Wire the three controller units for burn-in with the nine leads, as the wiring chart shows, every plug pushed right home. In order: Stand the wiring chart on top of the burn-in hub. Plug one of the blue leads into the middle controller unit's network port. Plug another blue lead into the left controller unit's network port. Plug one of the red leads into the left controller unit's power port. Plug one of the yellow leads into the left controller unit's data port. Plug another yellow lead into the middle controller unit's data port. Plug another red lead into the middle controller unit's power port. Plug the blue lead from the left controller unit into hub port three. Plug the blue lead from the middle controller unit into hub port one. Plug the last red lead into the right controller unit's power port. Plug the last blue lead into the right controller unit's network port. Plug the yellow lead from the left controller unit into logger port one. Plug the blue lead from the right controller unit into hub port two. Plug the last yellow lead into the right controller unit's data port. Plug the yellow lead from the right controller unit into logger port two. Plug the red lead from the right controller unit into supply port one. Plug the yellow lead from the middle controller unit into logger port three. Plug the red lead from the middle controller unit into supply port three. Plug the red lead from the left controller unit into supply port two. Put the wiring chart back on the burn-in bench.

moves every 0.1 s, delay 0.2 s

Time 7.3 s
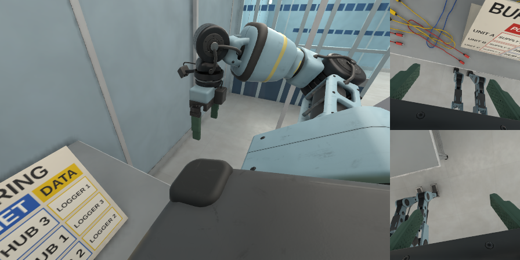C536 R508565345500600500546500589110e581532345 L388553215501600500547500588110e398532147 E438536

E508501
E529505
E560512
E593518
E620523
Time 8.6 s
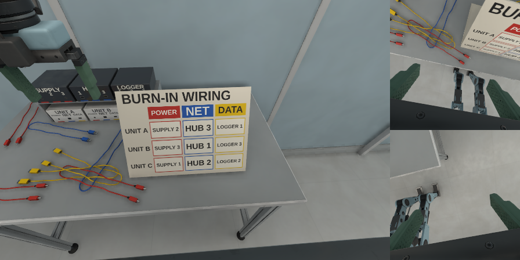C548 R609561278500600500600500502110e644527213 L437548320500600499600500501110e382527279 E499548

hold
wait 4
L501500500500500499500
L503501499499499498500
L506502498499498496500
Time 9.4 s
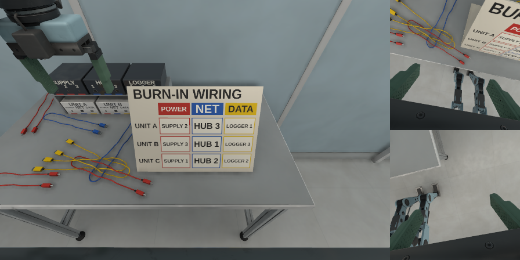C548 R609560276500600500600500500110e644527211 L438548321501600499600499500110e382527281 E500548

L509502497499497494500e497499497
L511501495498497492500e496498496
L514501494497496490500e496502497
L516502494496494489500e496503497
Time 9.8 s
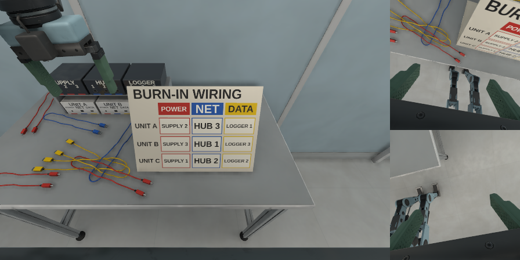C548 R609561276500600500600500500110e644527211 L442549319510600497599491504110e381527280 E500548

L519499493495493487500e494502495
L521498491494492485500e494502495
L523497490493491484500e493503494
L525492489491490482500e493501493
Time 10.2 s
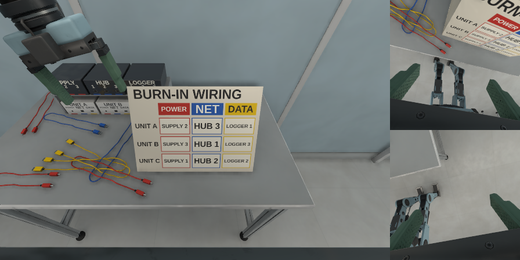C548 R609560276500600500600500501110e644527211 L450549316529595492595472516110e379528278 E500548

L526489489489488481500e492504493
L526486489486486480500e492505493
L526481490484485479500e491503491
L525476491482484478500e491504491
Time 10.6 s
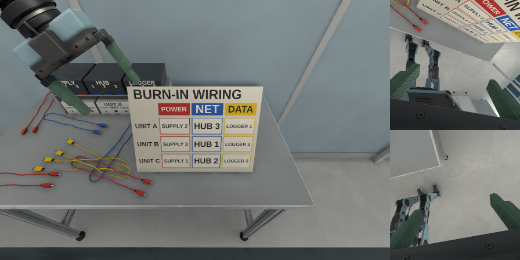C548 R609561276500600500600500500110e644527211 L460545312553584486582454535110e376530275 E500548

L522473493479483477500e490506490
L520468497477482477500e490504489
L517464501474482477500e491502489
L512463505471481476500e490505488
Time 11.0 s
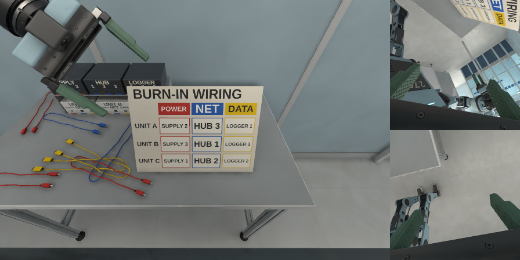C548 R609560276500600500600500501110e644527211 L471534308581556483551447568110e372531271 E500548

L506463511469480476500e490506488
L500463517467481476500e490507488
L494463523464481475500e491506488
L488467529462481475500e490505486
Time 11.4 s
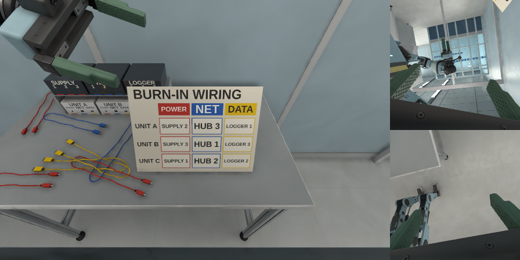C548 R609560276500600500600500501110e644527211 L475518312598518494511474596110e368533266 E500548

L481474534461481475500e490504485
L475481537460481475500e491505486
L469490539460481475500e491505485
L464500541459481475500e492503485
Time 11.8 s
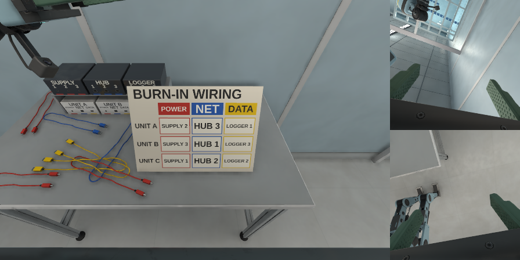C548 R609560276500600500600500500110e644527211 L469504326596484523483534593110e364535260 E500548

L460508540459482474500
L458520537459482474500
L457529532459481475500
L456536526460481476500
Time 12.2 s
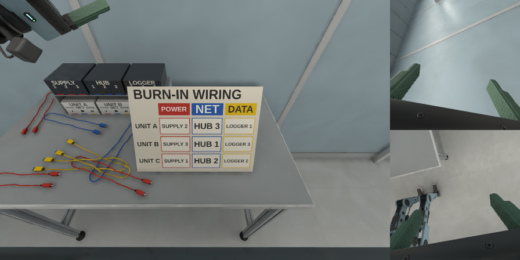C548 R609561277500600500600500500110e644527212 L452507344575477561488587547110e360537253 E500548

L457544519461481477500
L458550512462481478500
L461554503464481479500
L465556495465481481500
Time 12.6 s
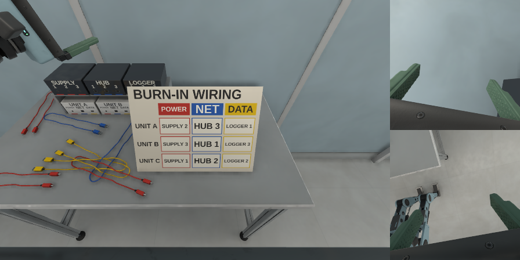C548 R609561277500600500600500500110e644527211 L433524353548501588519598489110e358538247 E500548

L468556488466481482500
L472554481467481484500
L475551476469481486500
L479547472471483488500
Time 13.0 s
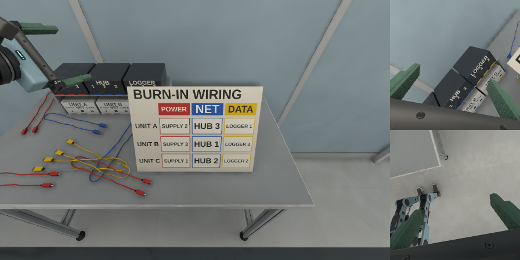C548 R609561277500600500600500500110e644527211 L418549350528537589554570453110e356539241 E500548

L482543468473484490500
L485538466474485492500
L487533466476486493500
L490528466479488494500
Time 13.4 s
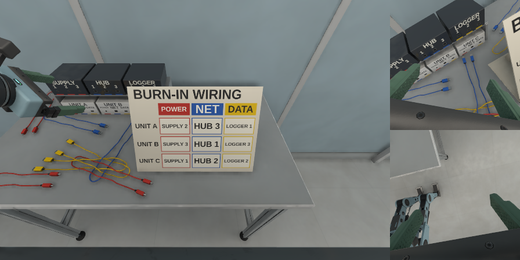C548 R609561277500600500600500500110e644527211 L409569336516569571578536448110e355540236 E500548

L492524468481489495500
L493520470482490496500
L495515473484492497500
L496512477487493498500
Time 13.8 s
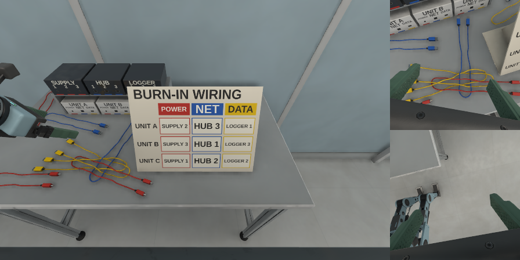C548 R609561277500600500600500500110e644527211 L405581321512587548589512456110e354540232 E500548

L497509480490494499500
L498507484492496499500
L499504489494498499500
L499502495497499500500
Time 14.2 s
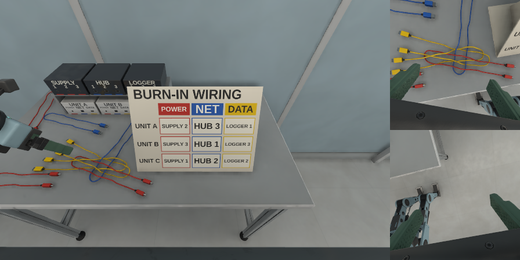C548 R609561277500600500600500500110e644527211 L403586311511594532594501465110e353541230 E500548

L499501498499499500500
hold
hold
hold
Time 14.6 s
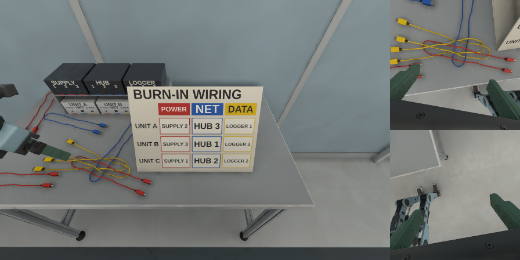C548 R609561277500600500600500500110e644527211 L403587309510595529594500466110e353541230 E500548

hold
R498501500500501501500
R494502501500502503500
R490503502499503506500
R487504502499504508500
R483504502499506510500
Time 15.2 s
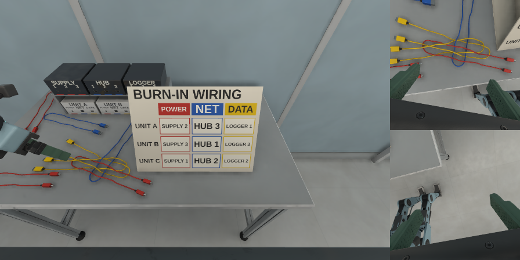C548 R607562277495600500600505498110e644527212 L403587309511595529594500466110e353541230 E500548

R478504502498508512500
R473503503496510515500
R470502504495511517500
R467500505494513519500
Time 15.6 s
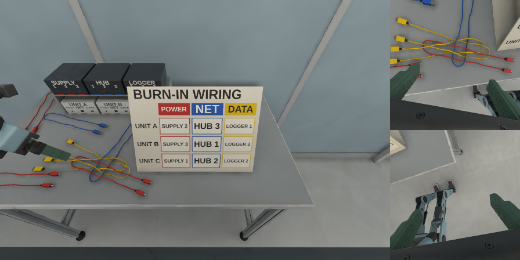C548 R599563278480598499597520488110e645529213 L403587309511595529594500466110e353541230 E500548

R464497504491515521500e501507507
R462493505489517523500e501509507
R462489507486519525500e501508506
R462484509483521526500e501508506
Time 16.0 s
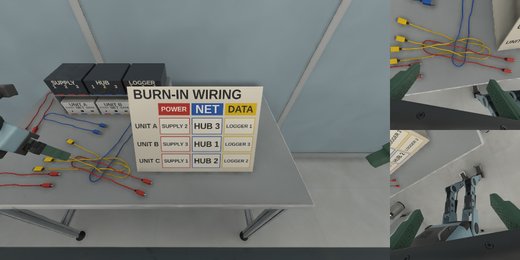C548 R584562280451587495582544464110e645532216 L403587309511595529594500466110e353541230 E500548

R463480512479522526500
R466477515475523527500
R470474519471524528500
R475472524467524529500
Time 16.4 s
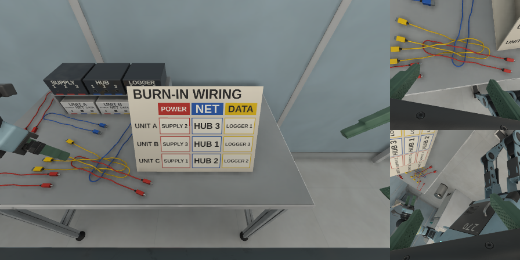C548 R567555285420560496544554428110e645535220 L403586309511595529594500466110e353540230 E500548

R481473530463523530500
R487475535460523530500
R494479541456522530500
R500485545452521530500
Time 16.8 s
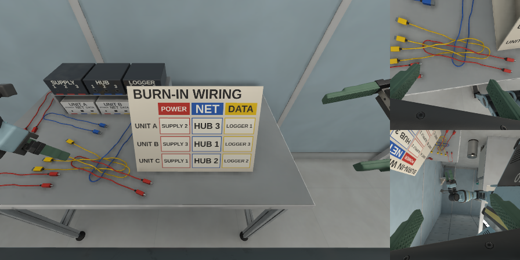C548 R557543296402519508495515401110e645539224 L403586309510595529594500466110e353540230 E500548

R505494548450520530500
R506506548449519529500e499508512
R504518545449517528500e498507513
R502528543447517527500e498507514
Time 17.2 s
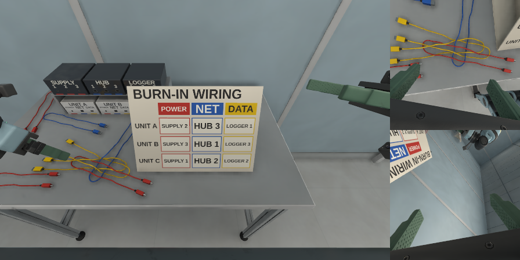C548 R558538316407490536477439424110e645544230 L403586309510595529594500466110e353540230 E500548

R507530538453518523500e498506510
R518519533462520518500e500499503
R526514528467521514500
R529515523469521513500
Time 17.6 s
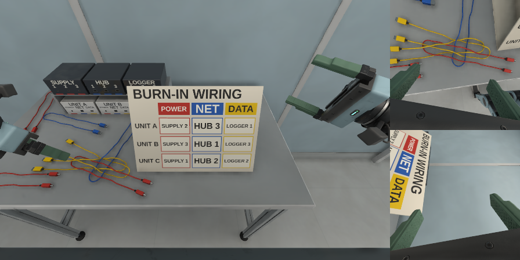C548 R563550336428497569501400497110e644546234 L403586309511595529594500466110e353540230 E500548

R529518517469521513500
R528521511470521513500
R526523505471521513500
R524525499472520513500
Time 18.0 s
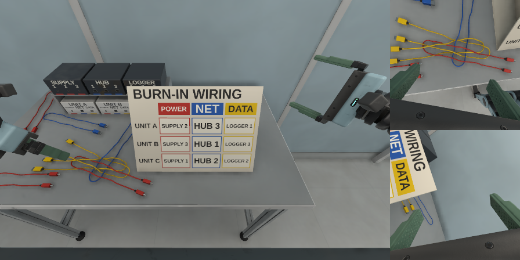C548 R575558343451521585528412538110e644544233 L403586309511595529594500466110e353540230 E500548

R522525494473519512500e501495499
R519525489474518510500e501494499
R517524484475518509500e500495500
R515523481475517509500
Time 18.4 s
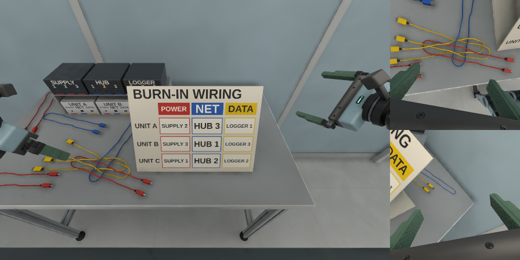C548 R584568341468546583554437556110e644543233 L403586309511595529594500466110e353540230 E500548

R513520479477516508500
R511519476478515506500
R509517475480514505500
R508514476481513504500
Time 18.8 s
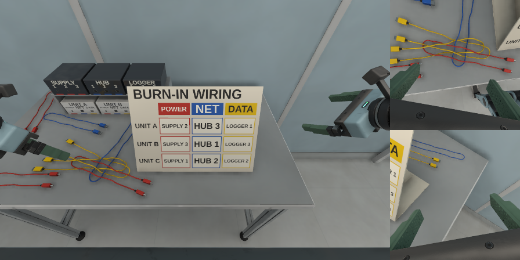C548 R590578332479570568576467556110e645542232 L403587309511595529594500466110e353540230 E500548

R507511476482511503500
R506509477484510502500
R505507478486509502500
R504506480488508501500
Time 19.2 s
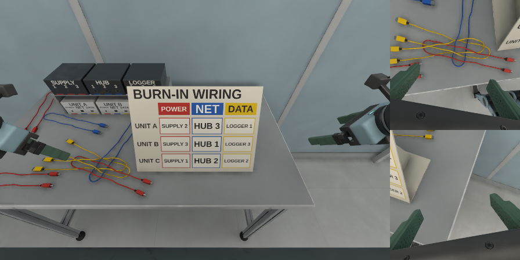C548 R593584321486586549587487547110e645541231 L403587309511595529594500466110e353540230 E500548

R503504483490507501500
R502503486491505501500
R502502488493504500500
R501502491495503500500
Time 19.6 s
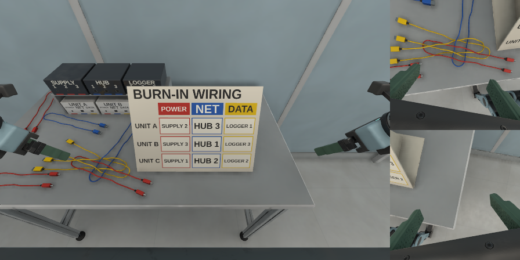C548 R595586312488593534593498537110e645541231 L403587309511595529594500466110e353540230 E500548

R501501494497502500500
R501501497498501500500
R500500500
hold
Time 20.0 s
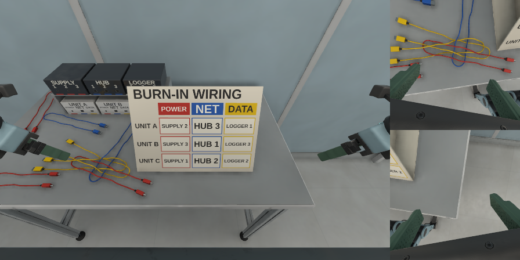C548 R595586309490595529594500534110e645541231 L403587309511595529594500466110e353540230 E500548

hold
hold
R497502502501497502460 L502502502500502498460
R494505504502494504460 L505505505502506496460
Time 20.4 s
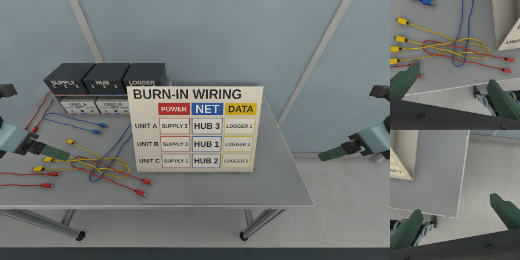C548 R595586309489595529594500534110e645541231 L403587309511595529594500466110e353540230 E500548

R491510507503490507460 L510510508503510493460
R486514510504486510461 L514513510504514490465
R481517513505483514500 L517516513505518486500
R479518514505480517500 L519518516505520484500
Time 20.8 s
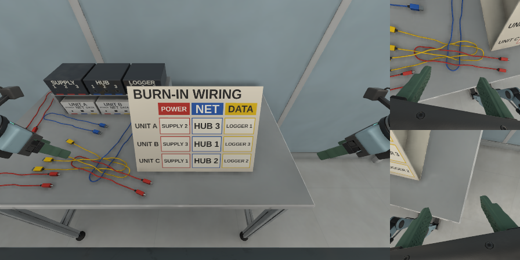C548 R590591313472591531585509551059e645542231 L408591313528591530586490449070e353541230 E500548

R478520515503478517500 L520520517504521483500
R478520516502479517500 L520520516502522482500
R478520516500479518500 L520519516500522482500
R479520515498478518500 L520519516499521483500
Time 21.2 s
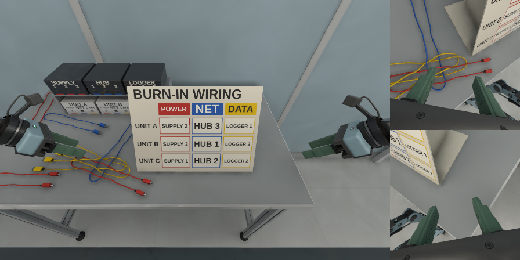C548 R582599319444580522564524573056e643546238 L415599319556580522564475427055e355545237 E500548

R478519515497478517500 L521519516498521483500
R478519515496479516500 L521519516496521483500
R478517514495481515500e470524546 L521517514495520485500e530523548
R478515512494483513500 L520514512495518487500e533520544
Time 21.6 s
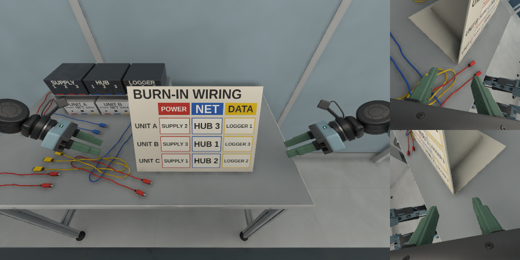C548 R571609327420559493524542587056e635557256 L425609327580559493524457413055e363554256 E500548

R480510508496487510500 L519510509496513490500e529517535
R483507504497491506500 L517508505496509494500
R488502502498495503500 L512502502498505497500
R492500501499497501500 L508500500499502498500
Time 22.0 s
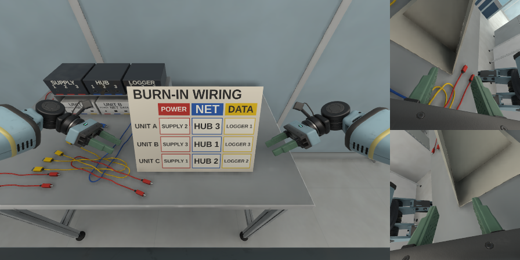C548 R563612330415547476503549587056e622565271 L433612330585547475503450413055e376562271 E500548

R496501500499499500500
R499500500
hold
hold
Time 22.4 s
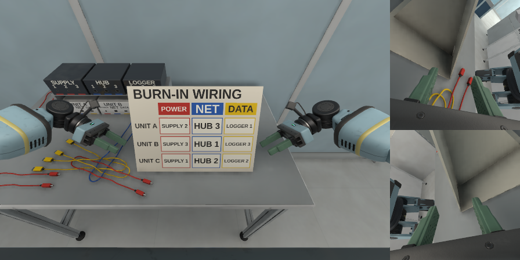C548 R561612330415546473500550586056e620566273 L435613330585546473500450414055e377563273 E500548

R496500500 L504500500
R491500500 L509500500
R484500500 L517500500
R478500500 L523500500
R474500499 L525500500
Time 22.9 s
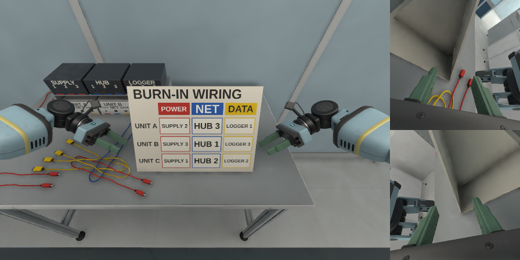C548 R558612330415546473500550586056e620567273 L438613330585546474500450414055e378563274 E500548

R473500499e494500505 L526500500
R474500500e494499506 L526500500
R476500500e494501506 L524500500
R482501499e495502504 L518500500
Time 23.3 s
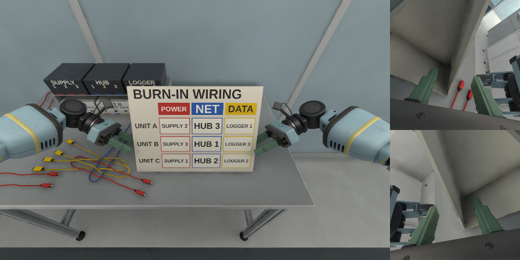C548 R547613330415546473500550586056e617567276 L449613330585546473500450414055e380565276 E500548

R489499501 L511499500
R495499500 L505500499
L502501500
hold
